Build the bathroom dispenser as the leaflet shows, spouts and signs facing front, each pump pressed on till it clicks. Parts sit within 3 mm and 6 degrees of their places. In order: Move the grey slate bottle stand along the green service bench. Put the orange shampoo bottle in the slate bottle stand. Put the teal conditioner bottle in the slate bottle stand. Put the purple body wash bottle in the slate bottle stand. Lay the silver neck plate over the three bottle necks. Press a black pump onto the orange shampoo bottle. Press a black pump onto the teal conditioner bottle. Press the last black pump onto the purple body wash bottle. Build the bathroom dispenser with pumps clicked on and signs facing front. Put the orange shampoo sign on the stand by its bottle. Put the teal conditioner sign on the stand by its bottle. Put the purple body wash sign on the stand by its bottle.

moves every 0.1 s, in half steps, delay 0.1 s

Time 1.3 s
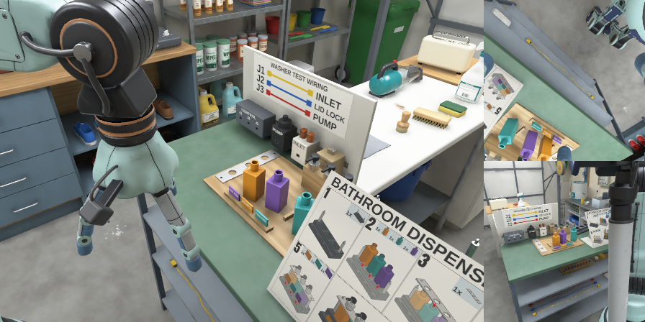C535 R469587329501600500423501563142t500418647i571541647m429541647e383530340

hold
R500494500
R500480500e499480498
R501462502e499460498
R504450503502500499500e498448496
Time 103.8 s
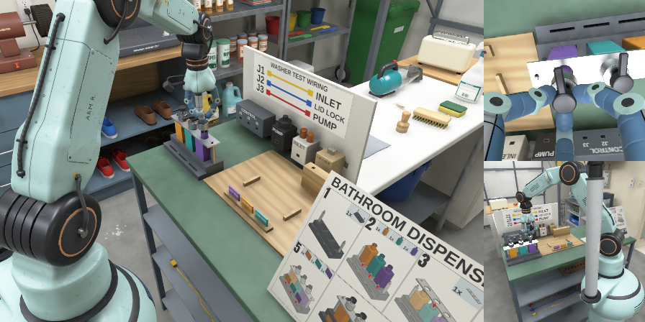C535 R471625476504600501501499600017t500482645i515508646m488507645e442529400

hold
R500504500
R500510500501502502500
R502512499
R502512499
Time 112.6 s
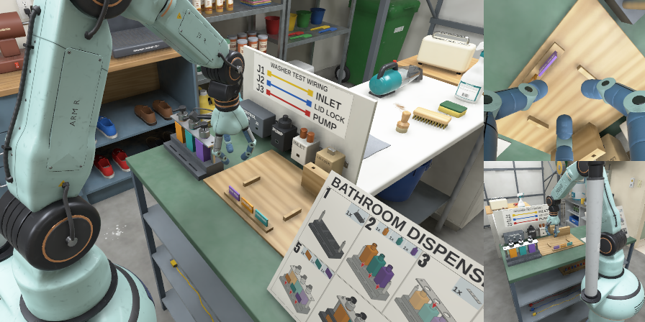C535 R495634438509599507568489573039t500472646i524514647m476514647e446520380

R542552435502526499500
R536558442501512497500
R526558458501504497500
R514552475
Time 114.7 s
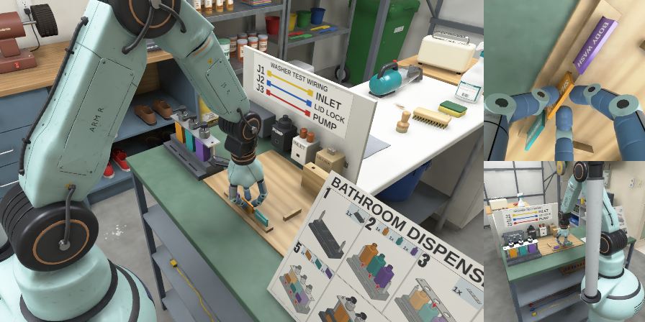C535 R505660423510599507579487560013t500485646i512507647m487507647e460528385

Rt500504500i495497500m505498500
Rt500499500i495497500m505497500
Ri494497500m505497500
Rt500503499i497498498m502498498
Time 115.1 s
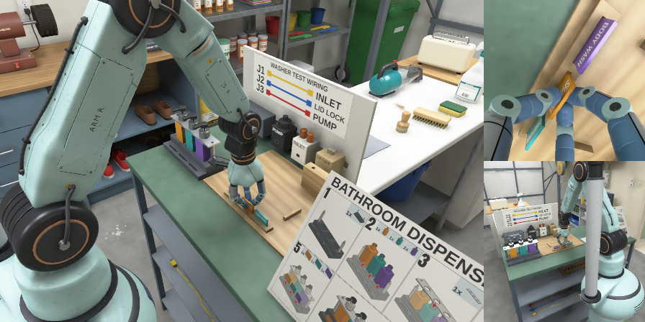C535 R505660423510599507579487560005t500487647i508505648m492505647e460527385

Rt500507497i494496495m506496495
R500498500t500507498
R500488500m505497497
R500476500
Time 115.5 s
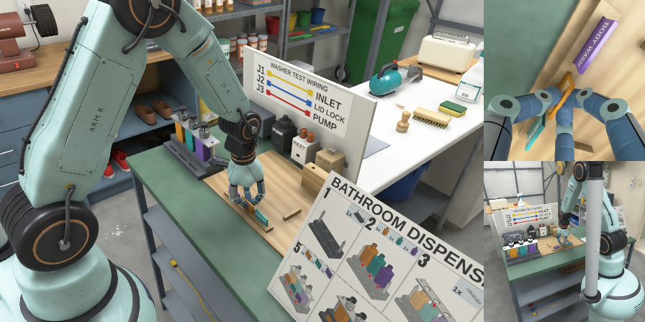C535 R505660423510599507579487560002t500488647i506504647m493504646e460527385

R500472500i495496497
R500474500
R500486500
hold
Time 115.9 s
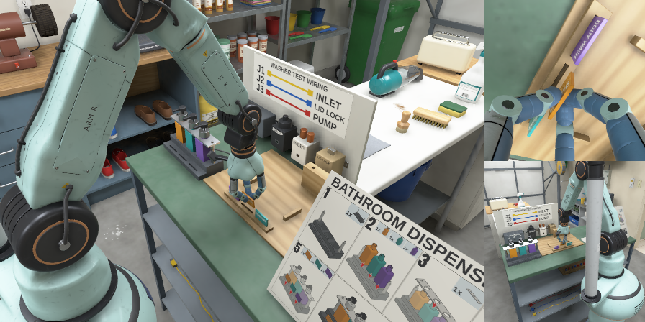C535 R505654423510599507579487560002t500488647i506504647m493505646e457525382

hold
R487482506
R471468514
R445474525499500498500
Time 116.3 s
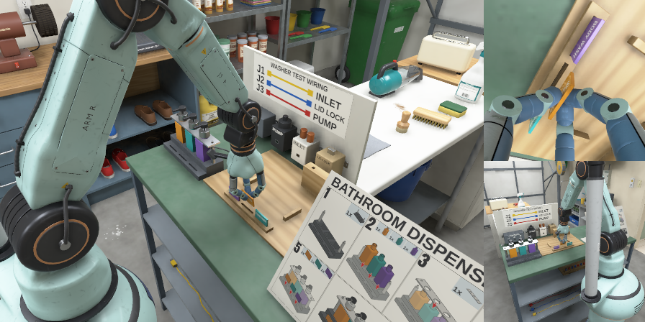C535 R505654423510599507579488560002t500488647i506504647m493505646e456524382

R425486537500500496500t500505497i496497497
R413496545502500495500
R410502549504500494500
R413504554505500491500
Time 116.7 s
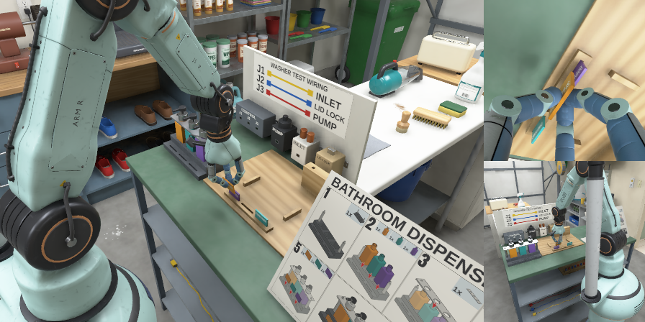C535 R489649431514599508578485560002t500488647i506505646m493505646e446521382

R412506557505500491500
R414506560505500491500
R417506563505500491500
R422506563505502491500
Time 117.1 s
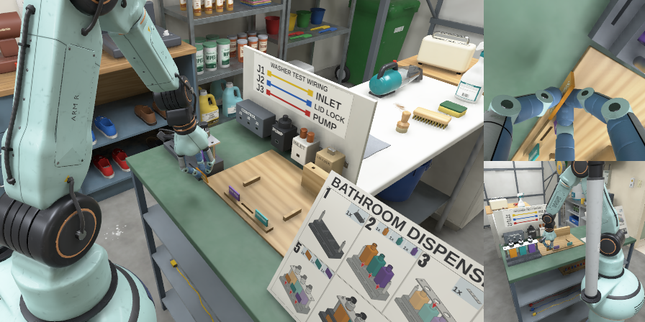C535 R470650444521597510577477560002t500488646i506505646m493505646e438521387

R424506567505502491500
R425506570505500491500
R426506572505500491500i496497499m506497497
R432506574503500492500
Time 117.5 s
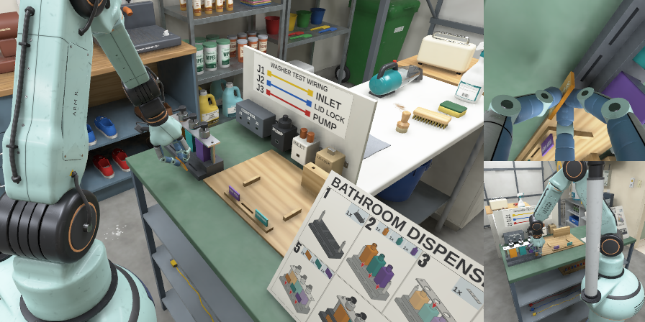C535 R453651459529595513575470558002t500488646i506505646m493505646e430524396

R434506579504500494500i494496497m505497497
R440506583503500496500m504496497
R451508582503498496500
R476516579
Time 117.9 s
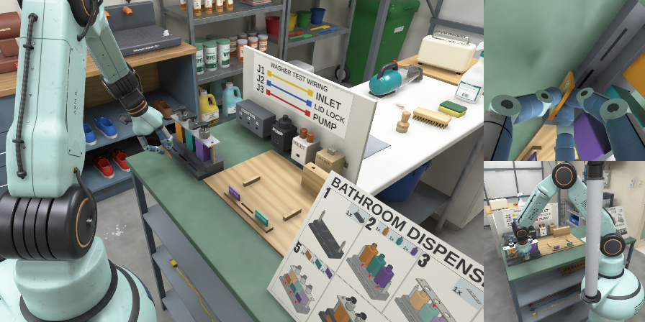C535 R439652476534593514574465558002t500488646i506504647m494505646e422532407

R501520571
R520520555
R527516536
R520508519
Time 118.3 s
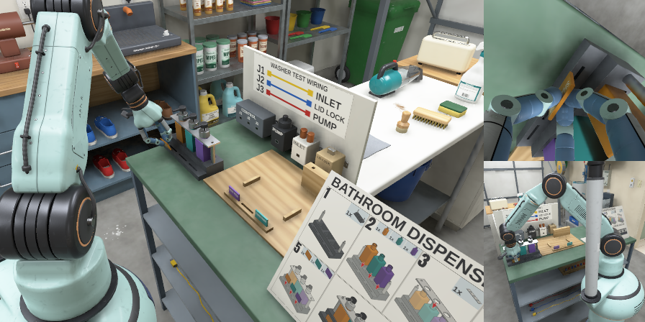C535 R437656492534593514573464558002t500488646i506504647m493505646e421541417

hold
R500500500
hold
hold
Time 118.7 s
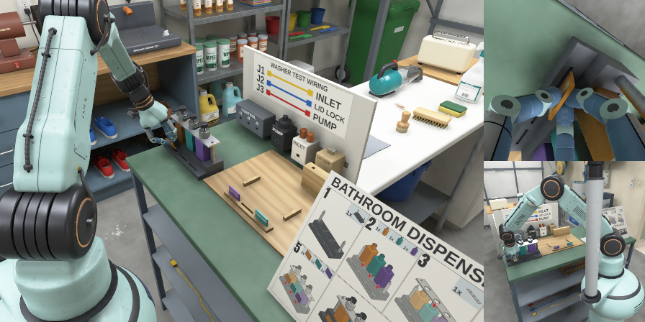C535 R440657494534593515573464558002t500488646i506504647m493505646e422543419

R500504500503500501500
R500508500
R500510500
R500510500
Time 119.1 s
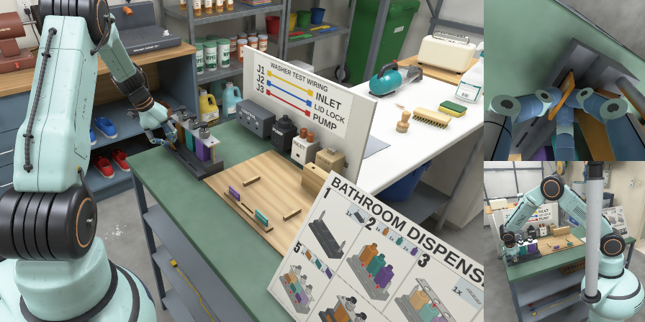C535 R440658494534593516573463557002t500488646i506504647m493505646e422543419

R499506503
R498502505501500502500
R503502505504500504500
R509502505508500507500
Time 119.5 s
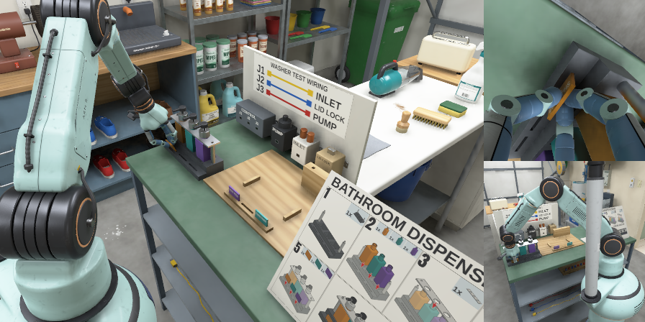C535 R440659495534593516573463557002t500488646i506505647m493504646e422544420

R510504502508500507500
R509506500507500505500
R507508501
R505508502503500501500t500505498
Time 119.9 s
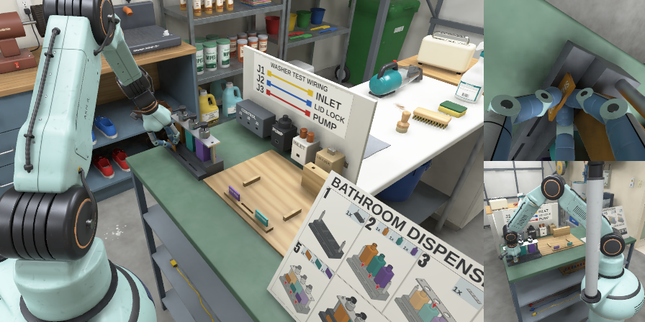C535 R441660495529593521575464555002t500488646i506504647m493505646e424542418

R503506501
hold
hold
hold
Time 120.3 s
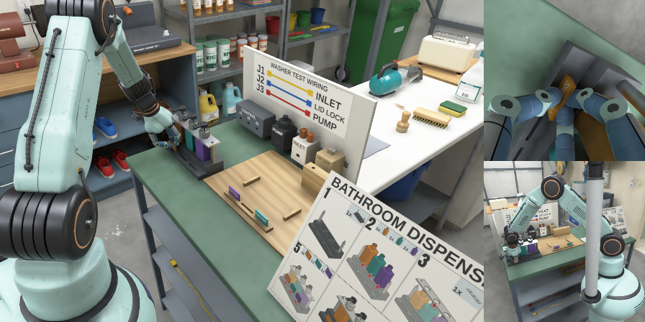C535 R442661495529593522575463555002t500488646i506505647m493505646e425543419

R501498502t500502499i499498498m502498498
R501496502t500498500i505502499m496501500
R500494500t500495500i509504500m492504500
R502490499t500495500i509504500m492504500
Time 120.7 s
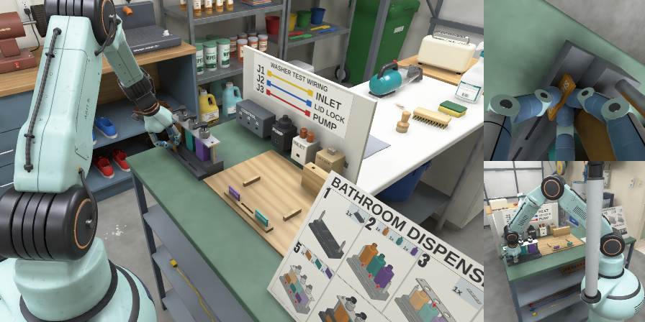C535 R442661496529593522575463555005t500487647i507505646m492505646e425543419

R500486500m494503501
R500490500
hold
Ri500500501
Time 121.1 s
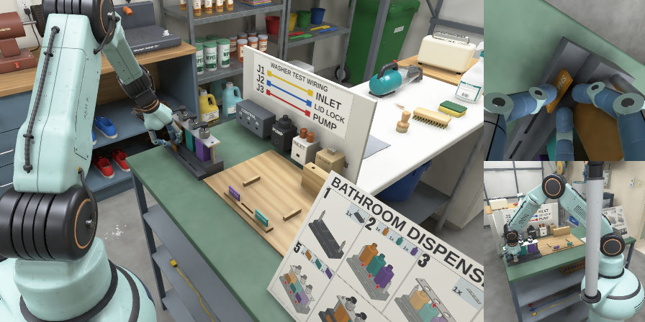C535 R442658496529593523575463555019t500482647i515509646m485509646e425541418

Ri499500500
R500498500i499500500
R496488496
R492478488
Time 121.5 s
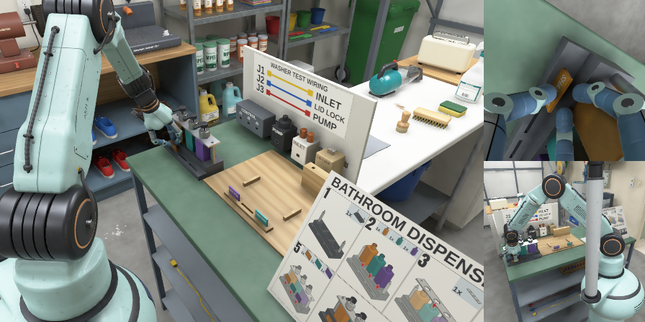C535 R442658495529593522575463555020t500482647i516509647m484509647e425541417

R488468470
R489464450
R509472429499500503500
R534486414496500504500
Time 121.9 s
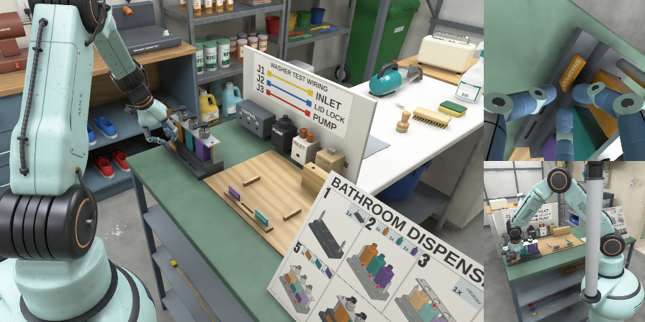C535 R440651487529593523575463555020t500482647i515509647m484509647e424535411

R551496413494500505500
R560500413494500505500
R563502415494500505500
R566502416494500505500
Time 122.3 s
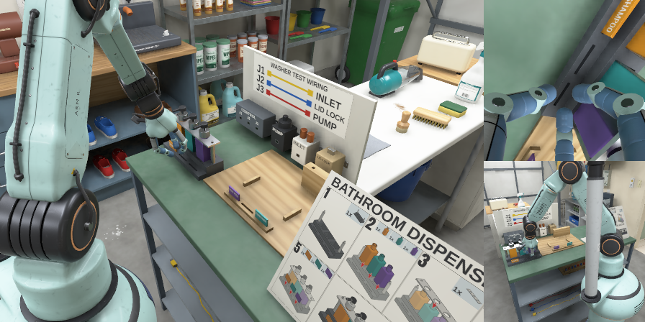C535 R451650467525595520576468556020t500482647i515509647m484509647e429526399

R568502417492500506500
R570502421493500508500
R572502424493500508500
R575504425492500506500
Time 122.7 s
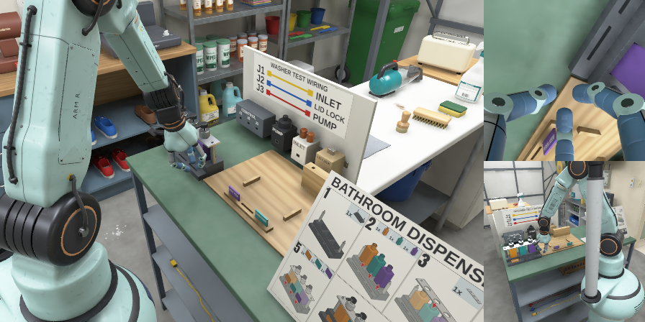C535 R466651449519597516578475558020t500482647i515509647m484509647e437522390

R577502426492498506500
R578502428492498506500
R581502433494500505500
R584502434494500505500
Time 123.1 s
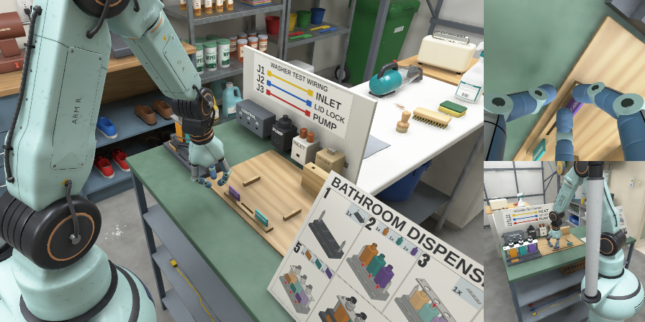C535 R483652432514598511578482560020t500482647i515509647m484509647e444520383

R586502435494498505500
R588504439495498503500
R584504443
R577502449497500499500
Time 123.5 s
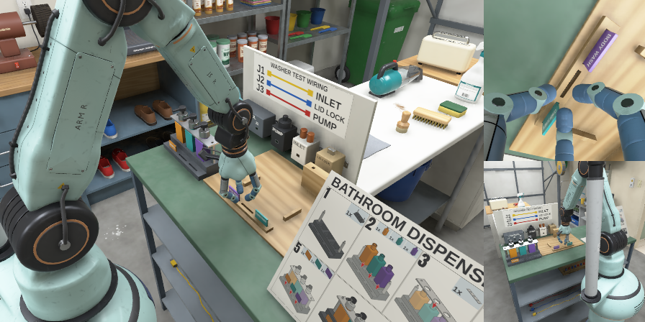C535 R500652420510599509578487561020t500482647i515509647m484509647e453522379

R559502462
R541502475497500499500
R523500489
hold
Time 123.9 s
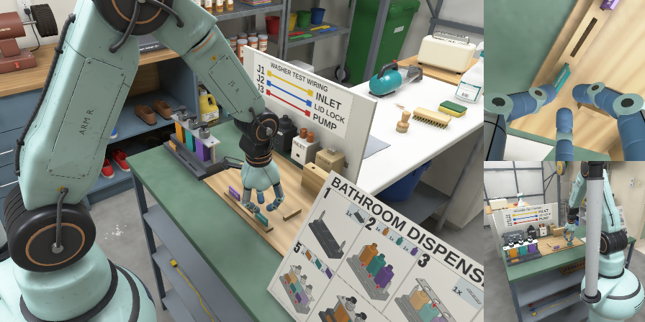C535 R514652410510599507579488561020t500482647i515509647m484509647e460524376

hold
hold
R498518501t500499500i501501500m499500500
R499534503
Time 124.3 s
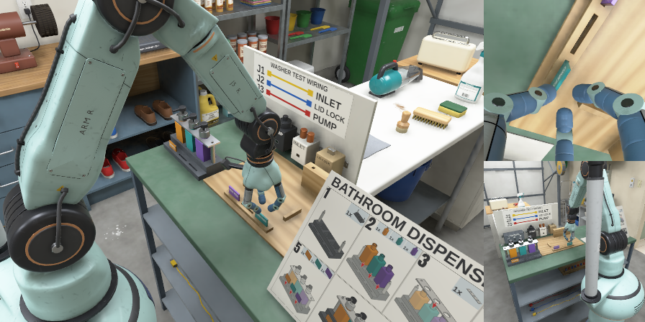C535 R514653410510599507578488561020t500482647i515509647m484509647e460524377

R501534502
R500528500i501500500
R500516500
hold
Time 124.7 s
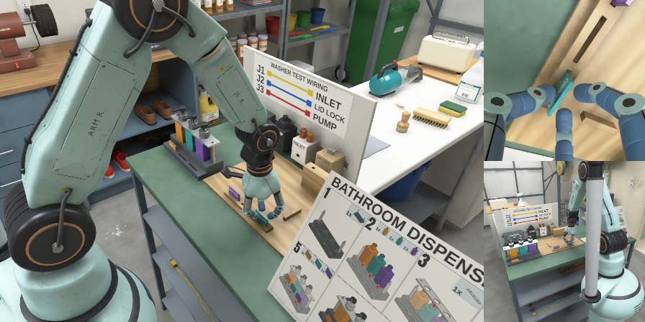C535 R514660410510599507578488561022t500481647i517510647m484509647e464527379

hold
Rt500505500i496498500m505497500
hold
Rt500505500i496497500m505497500
Rt500505500i496497500m505497500
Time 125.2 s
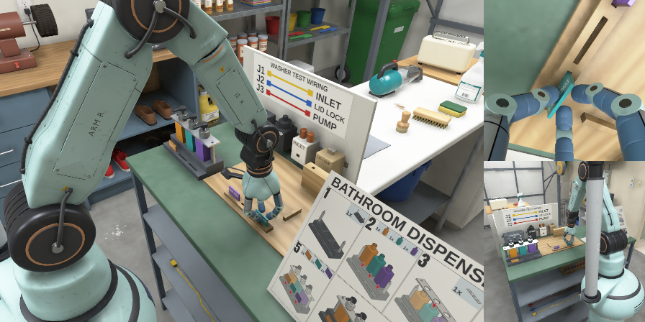C535 R514660411510599507578488561014t500485647i514508647m487507647e464527380

Rt500505500i496497500m505497500
Rt500501500i495498500m506497500
Ri495497500m501500499
Ri494497499
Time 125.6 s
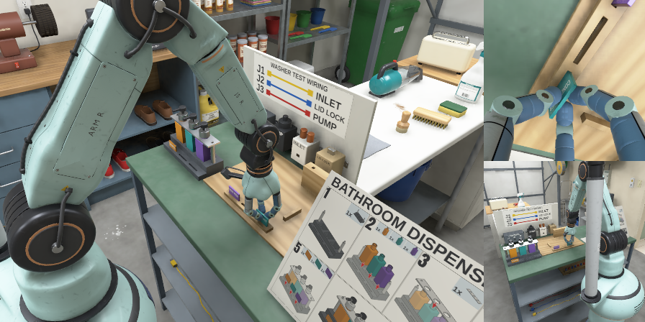C535 R514660410510599507578488561007t500488647i511506647m491506648e464527380

Rt500500499i494496499m499500499
Rt500505498i496497497m507495497
R500498500t500507498i495496496m509494497
R500488500t500506498
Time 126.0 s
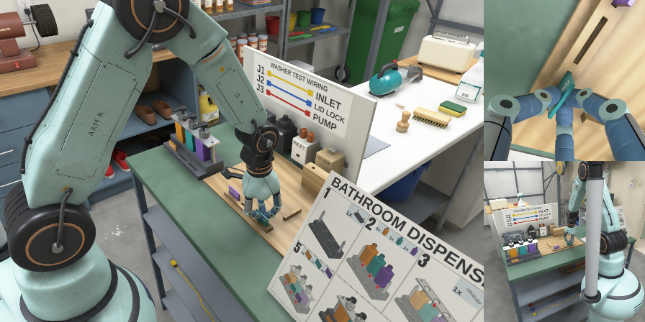C535 R514660410510599507578488561003t500487647i506504647m493504647e464527380

R500476500
R500472500i495497497m506496496
R500474500t500506497
R500486500
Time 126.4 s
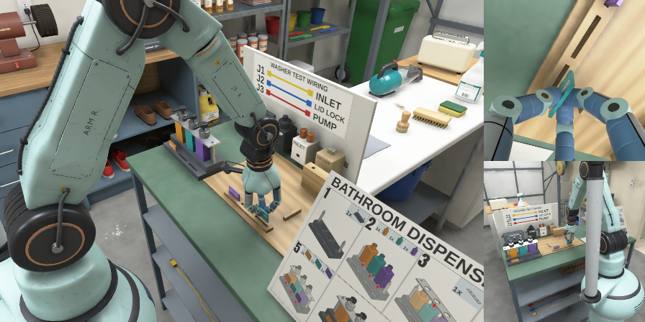C535 R514655411510599507578488561002t500488647i507504647m494504647e462525378

hold
hold
R486484507
R468472516
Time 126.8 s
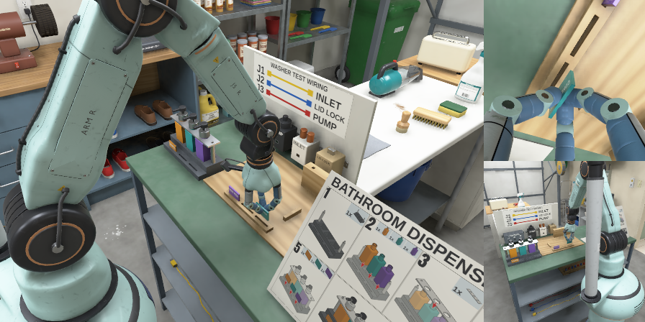C535 R514654410510599507578488561002t500488647i507504647m494504647e461525377

R442474526501500497500
R424482535502502495500
R415490544502500495500
R415496549502500495500
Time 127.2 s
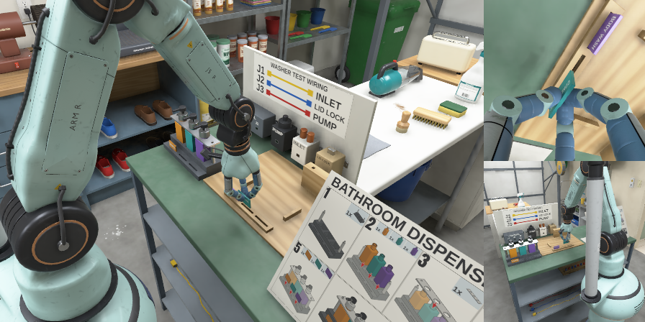C535 R502649416513599507578485560002t500488647i507505647m494504647e451520376

R414500551503500492500
R416502555504500489500
R417504559504502489500
R419506562505502491500
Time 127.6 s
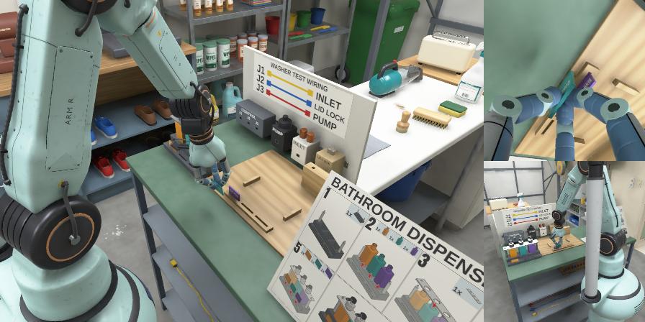C535 R481648430521597509577478560002t500488647i507504647m494504647e442518379

R422508563505500491500
R424508567505500491500
R427508569505502491500
R430508570503502492500
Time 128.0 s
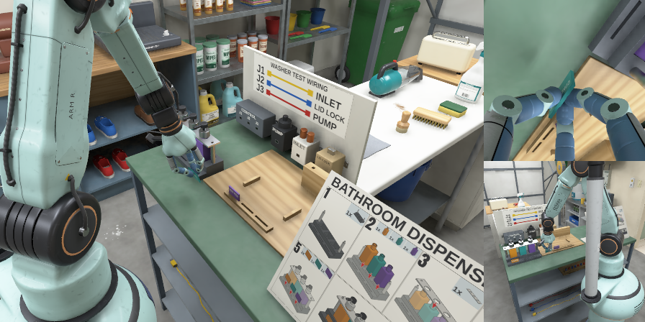C535 R464650444529595511575470559002t500488647i507504647m494504647e435520386

R432508574503500492500
R436508578503500492500
R443508579502500495500
R453510581
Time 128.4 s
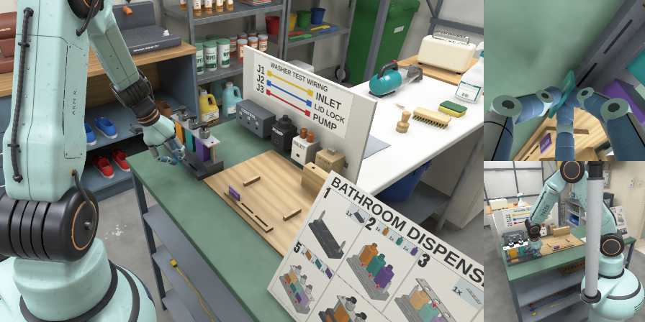C535 R452651459534593512574465558002t500488647i507504647m494504647e428525398

R478516578502500499500
R504522572
R522520554
R526516534
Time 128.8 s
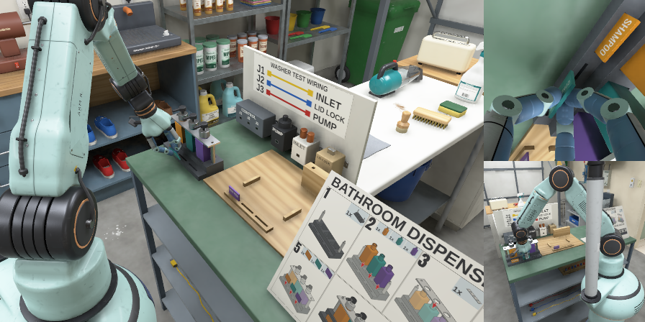C535 R447655478536593512573464558002t500488647i507504647m494504647e425533409

R517508516
R506502504
hold
hold
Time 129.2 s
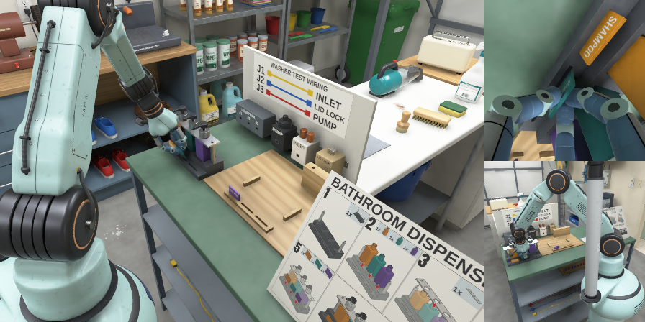C535 R450657481536593513573464558002t500488647i507504647m494504647e427537413

R500504500500498500500
R500508500
R502510499
R500510500
